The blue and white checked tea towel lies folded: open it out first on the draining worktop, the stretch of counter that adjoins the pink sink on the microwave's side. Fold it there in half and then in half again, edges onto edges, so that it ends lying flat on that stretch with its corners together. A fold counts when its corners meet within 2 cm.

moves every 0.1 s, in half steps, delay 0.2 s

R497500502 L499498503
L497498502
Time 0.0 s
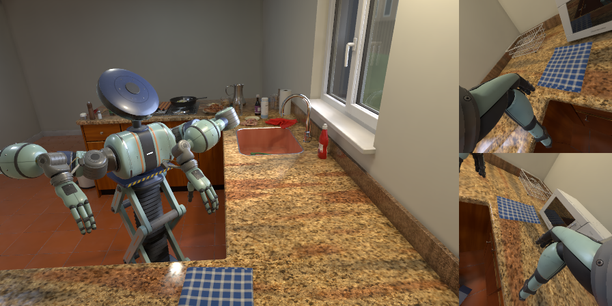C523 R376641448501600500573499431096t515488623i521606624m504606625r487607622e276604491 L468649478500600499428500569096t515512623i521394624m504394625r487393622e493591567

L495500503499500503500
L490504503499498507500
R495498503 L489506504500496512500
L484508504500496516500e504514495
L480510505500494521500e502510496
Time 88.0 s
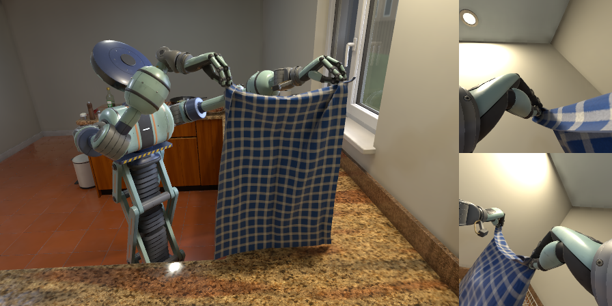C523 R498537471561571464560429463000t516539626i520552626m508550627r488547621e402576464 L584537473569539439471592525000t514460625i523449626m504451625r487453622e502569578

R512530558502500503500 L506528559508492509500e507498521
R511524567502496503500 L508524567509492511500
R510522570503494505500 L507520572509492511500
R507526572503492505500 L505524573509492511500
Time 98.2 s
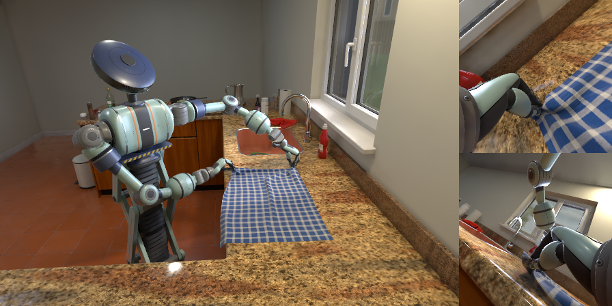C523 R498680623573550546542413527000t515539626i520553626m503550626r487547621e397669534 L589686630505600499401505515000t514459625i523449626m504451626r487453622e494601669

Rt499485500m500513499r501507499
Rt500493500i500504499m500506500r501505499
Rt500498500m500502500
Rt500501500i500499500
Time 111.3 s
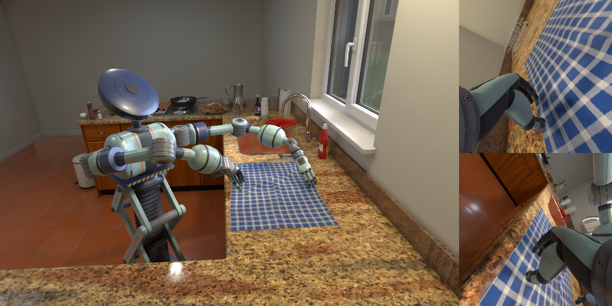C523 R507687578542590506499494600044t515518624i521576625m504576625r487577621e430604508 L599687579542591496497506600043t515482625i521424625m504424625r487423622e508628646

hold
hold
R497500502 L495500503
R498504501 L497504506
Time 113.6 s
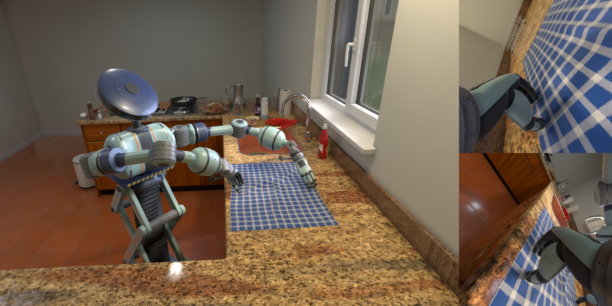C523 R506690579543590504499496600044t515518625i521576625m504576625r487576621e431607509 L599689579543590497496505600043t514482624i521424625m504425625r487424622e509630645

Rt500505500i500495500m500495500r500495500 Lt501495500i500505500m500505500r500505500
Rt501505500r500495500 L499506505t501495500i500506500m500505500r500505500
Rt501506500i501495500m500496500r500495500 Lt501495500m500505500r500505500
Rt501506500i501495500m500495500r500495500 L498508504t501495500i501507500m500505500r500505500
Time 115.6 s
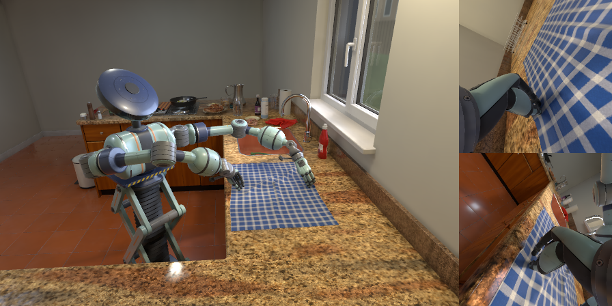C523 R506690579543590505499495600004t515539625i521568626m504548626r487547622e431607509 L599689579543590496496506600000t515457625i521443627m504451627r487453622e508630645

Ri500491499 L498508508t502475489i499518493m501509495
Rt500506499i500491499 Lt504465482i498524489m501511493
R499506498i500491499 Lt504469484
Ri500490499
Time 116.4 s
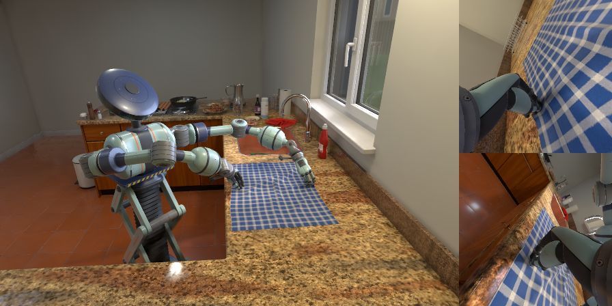C523 R506689579543590505499495600000t516545625i521559627m504549626r487547622e431607509 L599689580543590496496506600000t518452624i522445627m507454625r487453622e509630645

R499506498t500506498m500496498
Rt501519492i499485494m501492496
Rt503530485i498479491m501490494
Rt503531483i498477489m501490494
hold
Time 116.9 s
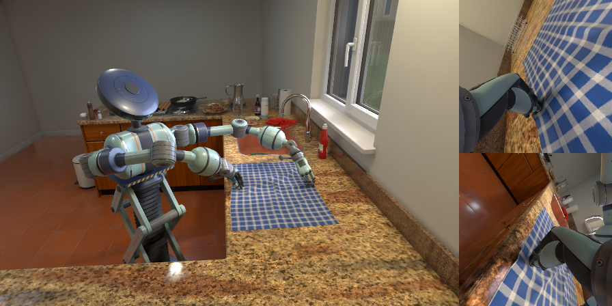C523 R506689579543590505499495600000t516545625i521555627m504547626r487547622e431607509 L599689580543590496496506600000t517452624i522445627m507454625r487453622e509630645

Rt504527485
hold
R498506501i497477489
hold
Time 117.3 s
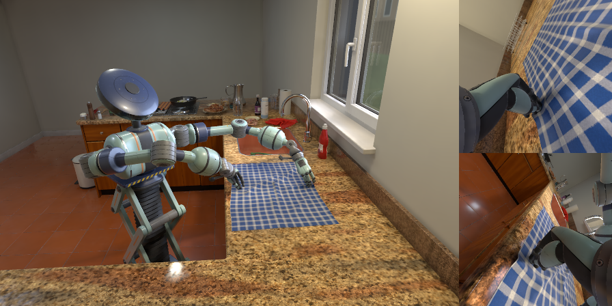C523 R506689579543590505499495600000t517549623i522555627m507544624r487547622e431607509 L599689580543590496496506600000t517452624i522445627m507454625r487453622e509630645

L498506504
hold
L498508504
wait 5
L498506504
hold
L498508504
hold
R498504501
hold
hold
Re505536485
hold
hold
hold
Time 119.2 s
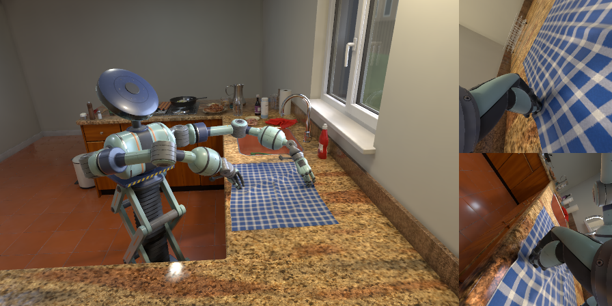C523 R506689579543590504499495600000t518549623i523555627m507544624r487547622e431607508 L599689580543590496496506600000t517452624i522445627m507454625r487453622e509630645

hold
hold
hold
hold
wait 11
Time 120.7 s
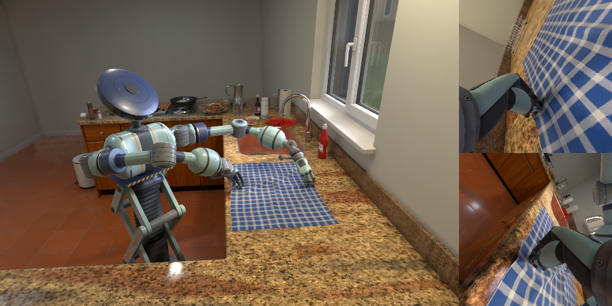C523 R506689579543590504499495600000t518549623i523556627m507544624r487547622e431608508 L599689580543590496496506600000t517452624i522445627m507454625r487453622e509630645

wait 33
R498498497501500502500t501525486i497479490m498494496r500501500 L497500506500500500500t501472486i497522491m498507496r500499500
R498492492503500501500t499506496i498494497m497507501r499513502 L496492509t499492496i499507497m497494500r499491501
R500486496t497476503i500519501m498526503r499530502e498526476 L497486506t498524502i500481501m498475502r497467503
R497484499t498459502i501528499m499542502r498539500e501528481 L497482502t500537502i501468500m499458503r498462501
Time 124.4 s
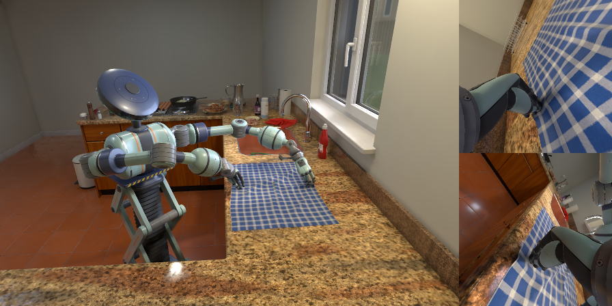C523 R506689578542591505499495600000t518549623i522556627m507544624r487547622e431608507 L599689580543590496496506600000t517451624i522445627m507454625r487453622e508630645

R497488502t499462503i501525500m499535503r501527498 L495486503t499540502i500472500m500466503r501473499
R497492502500500500500t499473499i499518498m499517499 L495492503t499527499i498484498m500484499r503491497
Rm499508499r502504499 Li498494498m500494498r502494498
Lm500496498
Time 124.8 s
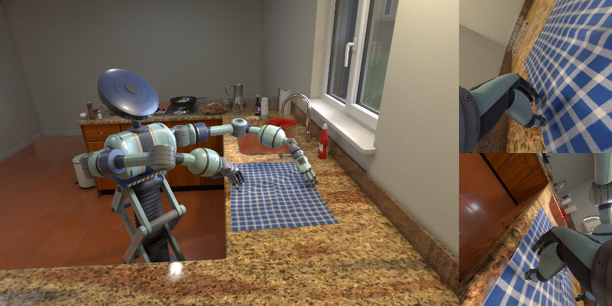C523 R506686577542590506499494600053t515514626i522582627m505582627r486585622e430609505 L599686581543590496496506600054t515485626i523417627m504417628r486417623e508629646

L496496500
Rt500499500r500501500 Lr500499500
hold
hold
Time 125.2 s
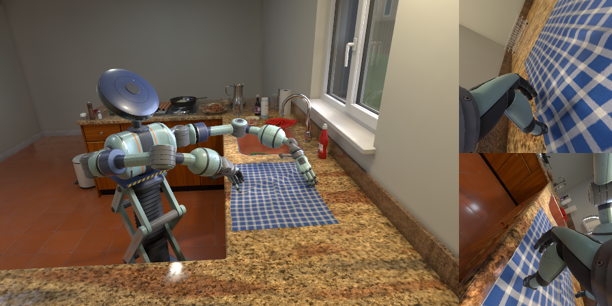C523 R506686577542590506499494600066t515506624i521588625m504587626r488587622e430608504 L599686580542590496496506600065t515493625i521413626m504413625r487412622e508629646

hold
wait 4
R498500504e504538486 L497500502
R497504502 L497502502
R496506500 L496504500
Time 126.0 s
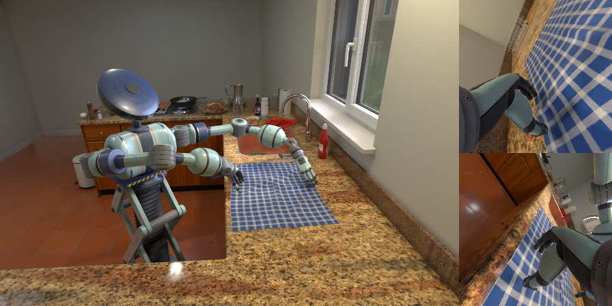C523 R506686577542590506499494600067t515506624i521588625m504588626r488588622e430608504 L599686581543590496496506600066t515494624i521413626m504412625r487412622e508629646

R497506502 L494506501
R498506504e504538491 L495506503
R498506504e501542486 L495506503
R497504502 L496504500
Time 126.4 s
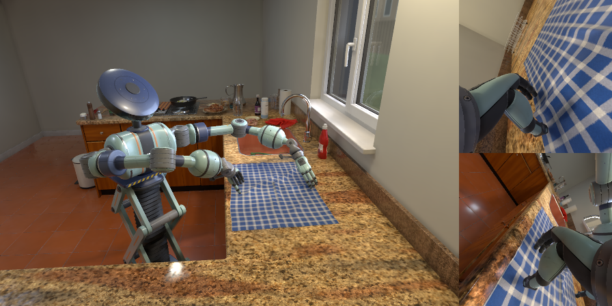C523 R506688577542590506499494600067t515506624i521588625m504588626r488588622e430611503 L599687580542590496496506600066t515494624i521413626m504412625r487412622e508629646

R497502502
L497498502
hold
hold
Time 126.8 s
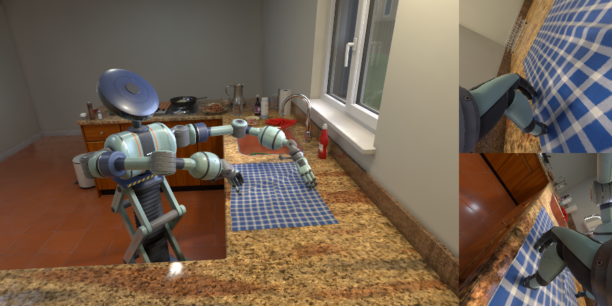C523 R506689577542590506499494600067t515506624i521588625m504588626r488588622e431614502 L599689580542590496496506600066t515494624i521413626m504412625r487412622e508630646

hold
R497498502
R497500502 L496500500
R497502502 L497502502
R497502502 L495502503
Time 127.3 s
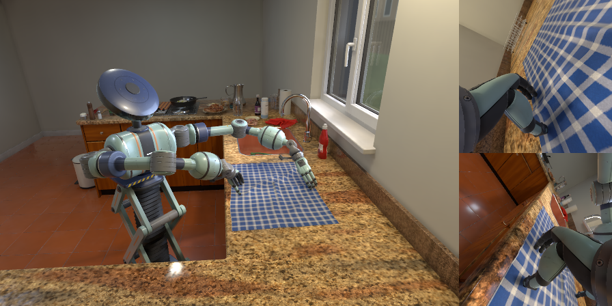C523 R506689577542590506499494600067t515506624i521588625m504588626r488588622e431614502 L599689581542590496496506600066t515494624i521413626m504412625r487412622e508630646

R497504502 L495504503
Lt501500500
R499502503t502500500 Lt502500500
hold
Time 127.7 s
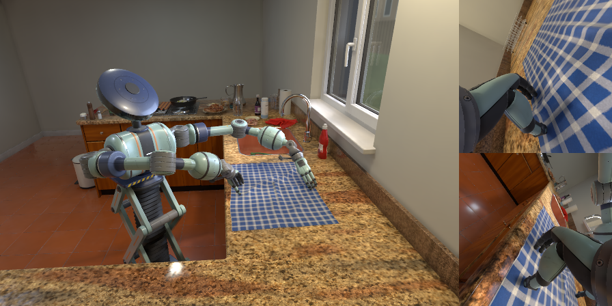C523 R506690577542590506499494600067t513506624i521588625m504588626r488588622e431614502 L599689581543590496496506600066t513493624i521413626m504412625r487412622e508630646

Rt503501500 Lt503501500
hold
Rt502502500i500498500m500498500r500498500 Lt502498500m500502500r500501500
Rt502504500m500499499r500496500 L497502502498500501500m500501500r500503500
R499502503503498501500t502511500i500495500m500497499r500494500 Lt502490500i500504500m500503500r500505500
Rt502522499i500489500m500494499r500495500 L497504502497500499500t502480499i500510500m500505500
R497502502503500501500t502525498i500488500m500493500r500496500 Lt503476498i500512499m500506499r500503500
R498502504t504530494i499483498m500489499r500495500 L497502502497500502500t504470494i500516498m500510498r500505500
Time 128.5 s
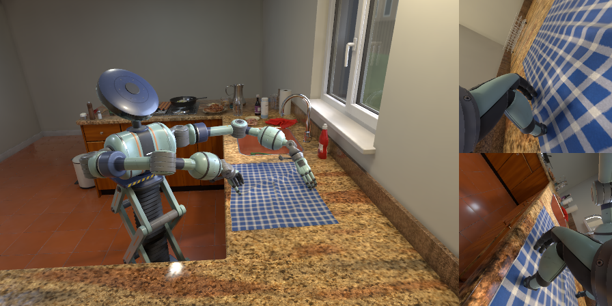C523 R506690577542590506499494600064t514507624i521585625m504586625r488584622e431614502 L599689581543590496496506600064t513493624i521413626m504414625r487415622e508630646

R499502503503500501500t503518496m500490499r500493500 L497502502t503479496i500513498m500511499r500507500
R498502501t501504500i500491499m500492500r500491500 L497502502t501495499i500507499r500510500
R498500501502500499500t499493502i501499500r500491500 L497502502499500498500t499520504i500494501m500500501r500502500
R498500501t499489503i501502501m500500501r500496500 Li500492501
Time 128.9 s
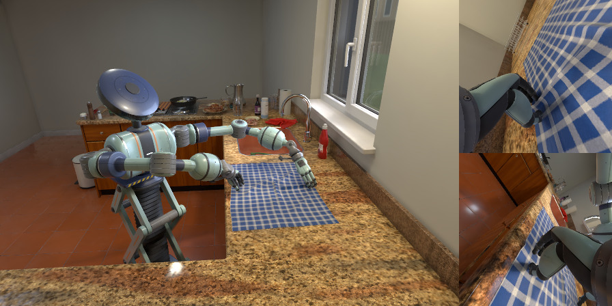C523 R506690578542591507499492600020t517537620i520569624m504575624r488578622e431615502 L599690581542591494496508600021t516463620i521429624m504424624r487421622e508631646

Rt499486503i501506501m500503501r500502500 Lt499517503i501490502
R497502502500500500500t499485502i500508501m500505500r500506500 L497504506498500501500t500513502i500497501
R498502501t500486502i500508501m500504500r500506500 Lt501512502i500501500
Rt501486501 Lt502512502
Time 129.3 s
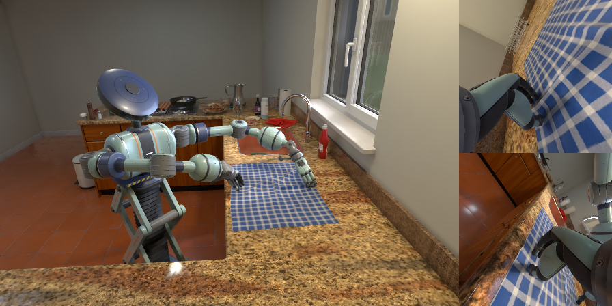C523 R506690578542590508499491600025t515530622i521569625m504572625r488571622e430616501 L599689580543590494496509600037t514476623i521423625m504425625r487423622e508631646

Rt502487501 Lt503511501
Rt502488501 L498506504t504510501
hold
Rt503491502
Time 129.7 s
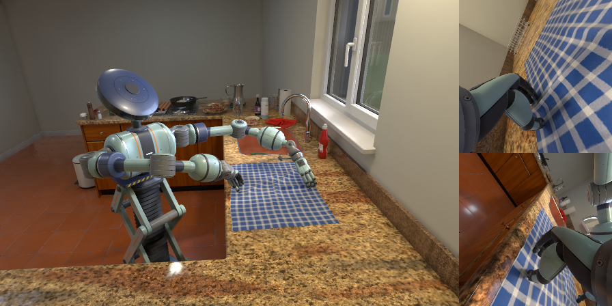C523 R506690578542590508499491600041t513520623i521577626m504576625r488577622e430616501 L599689580543590493496510599042t513481624i521424625m504424625r487423622e508631646

R500502500496500500500t504492502 L499506505503500501500t505508500
R501502502493500499500 L499504505505500501500t506508500
R499502503491500500500t505495501 L497504506505500501500
R499502503491502500500t504497500 L498504504504500500500
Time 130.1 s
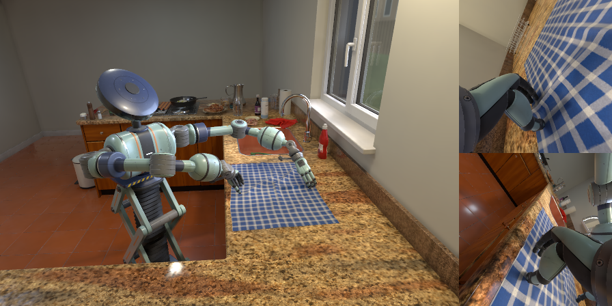C523 R506689578542590508499492600045t513516624i521577626m504576625r488577622e431615502 L599689580543590493496509599044t513483624i521424625m504424625r487423622e508631646

R499502498t502500499i500498500r500499500 Lt505503501
R500502496t500515498i500492499m500497500r500495500 L496502505t503501500i500502500m500501500r500502500
R500502491t500528494i500484497m500493498r500498500 L497502506t501495500
R499502489t501533492i500480496m500491498r500494500 L497504506t500495500i500503500m500503501r500504500
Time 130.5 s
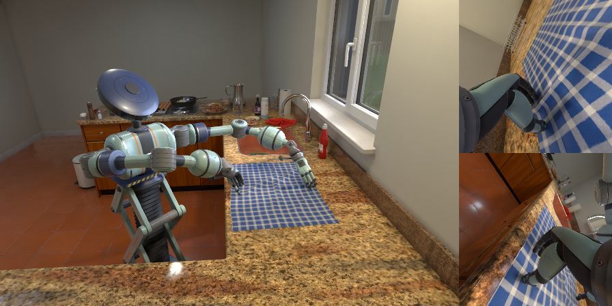C523 R506689577542591502499498600051t517511625i520578626m504576625r488577622e431612505 L599689580543590497496505600048t515487624i521424625m504424625r487423622e508630645

R499500489t499494501i501505501m500503501r500503500 L495502507t500495500i500503500
R500500491i501514503 L497502506t500495500i500504500m500504500r500504500
R500500491i501516503 L497502506t501495500
R498504492t499491501i501512501 L497502506t500495500
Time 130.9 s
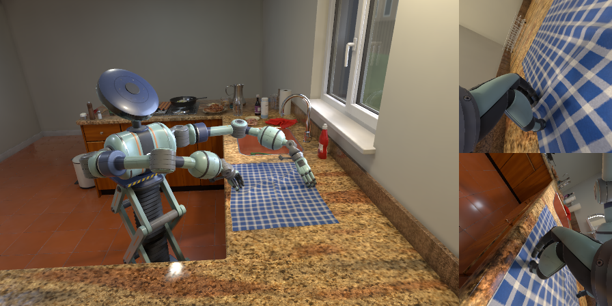C523 R506690575542591502499498600011t517539620i520562623m504569623r488573622e430612503 L599689581543590497496505600043t515484624i521426625m504426625r487426622e508630646

R497504495i501510501 Lt501499500i500501500r500502500
R497502495i501509501 Lt501488498i500507499m500504500r500505500
Lt502478495i500514497m500507499r500506500
Ri500506500 Lt503476493i500515496m500508498r500505500
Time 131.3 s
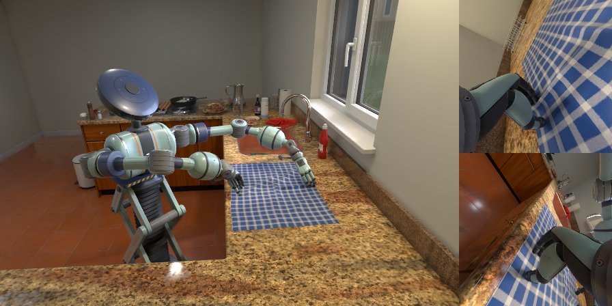C523 R506689572543590502500498600043t515518625i521575625m504576626r488577622e430612501 L599689582543590497496506600036t514480624i521429625m504429625r487429622e508630647

Lt500506502i500496501m500497501r500496500
Ri500504500 Lt499515504i500488502m500494501
R497500502500500500500 Li501484503
Ri501502500 L496500500i501488502
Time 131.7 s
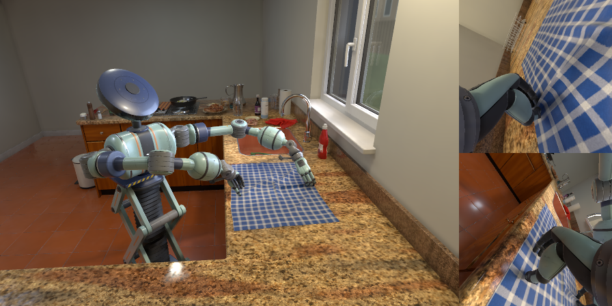C523 R507689572542591502499498600046t515517625i521579625m504576626r488577622e429612500 L599690582543590497496506600007t517460620i521441623m504436624r487434622e508630647

Ri501500500 Lt500505500i501493501
Ri501498500 Lt500504500
hold
Ri501497500 L496502500t500498500i500501500m500502500r500503500
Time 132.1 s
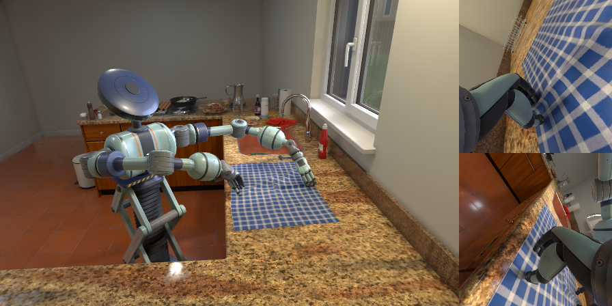C523 R506689571542591503500497600047t515517625i521581625m504576626r488577622e429612500 L599689582543590497496506600032t515476624i521427625m504429625r487429622e508630647

Ri501497500 L496502498t501498500m499500500r500504500
Ri501496500 L497502495498500501500t502485497i500508498m500504499r500504500
Ri501496500 L497502495t503474492i500515496m500507497r500503500
Ri500495500 L495502496t504468489i499518495m500509497
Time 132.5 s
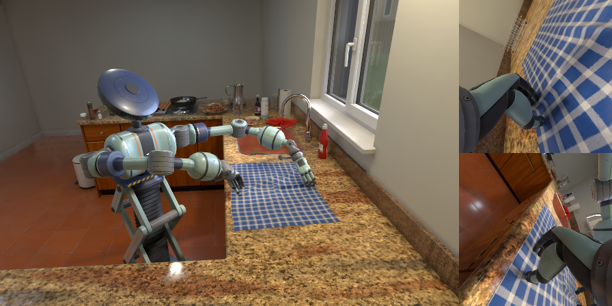C523 R506689572542591503500497600046t515517625i521580626m504576626r488577622e429612500 L599689582543590496496506600033t514477624i521428625m504430625r487431622e508630647

L496500498i499514496m500508498r500503500
L496498498t501488495i500509498m500506499r500504500
Ri500496500 L496498498t501489495i500510497m500505499r500505500
Ri500496499 L497500499t501488495i500511497m500505500r500504500
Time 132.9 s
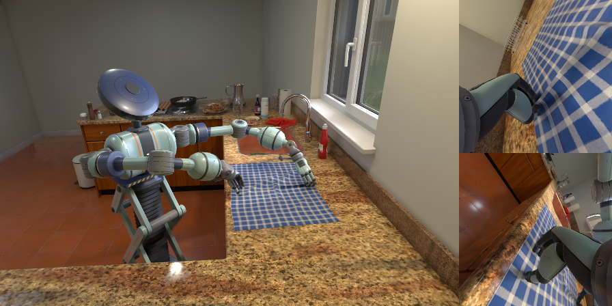C523 R506689572542591503499497600045t515517625i521577626m504576626r488577622e429612500 L599690581542591496496507600000t517454618i520440622m504439622r487434622e508631646

Lt501487494i500512496r500504500
Lt501486494i500513496m500505499r500503500
Ri500499500 Lt501485493i499514496m501505498r500503500
Ri501500500 Lt501484493r500503500
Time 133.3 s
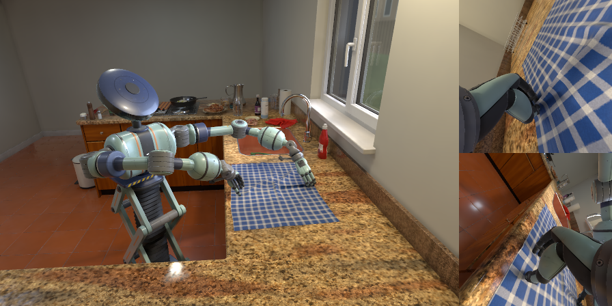C523 R506689572542591503499497600043t515517625i521574625m504576626r488577622e429612500 L599690580542590496496507600000t517454619i521441623m504442623r487439622e508631646

Li499514495m501505498
Ri500501500 Lt502483492i500515495m500506499r500502500
Lt502482491i500516494m500506498r500502500
Ri500502501 Lm500506498
